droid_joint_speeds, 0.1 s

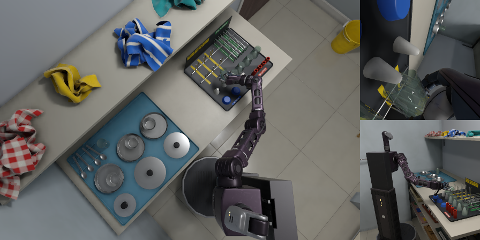R joints -52 37 88 47 -56 71 18, 9 -721 98, 43 -80 -42, 88 48 0, 41, tips 12 10 104, 20 64 105, 6 63 105, -9 36 47, -18 35 43. Torso joints 714. Base. Camera 282 -178 1290, 0 -21 -98, -100 0 0

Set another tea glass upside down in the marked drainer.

[0.01, -0.30, -0.03, 0.28, 0.01, -0.01, -0.04, 0.68, 0.000, 0.000, 0.000, 0.000, 0.000, 0.000, 0.000, 0.000, 0.000, 0.000, 0.000, 0.000, 0.000, 0.000, 0.000, 0.000, 0.000, 0.000, 0.00]
